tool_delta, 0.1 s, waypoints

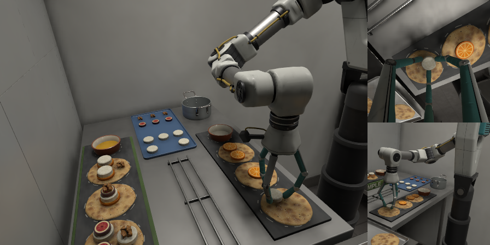R 202 465 476, 0 100 0, 65 0 76, 38, tips 0 -25 199, 22 13 199, -22 13 200. Base. Camera 499, -3 45 89, 100 7 0

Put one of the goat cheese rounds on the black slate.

R500500506500500500486t500504499i495496499m505497499 B500500500
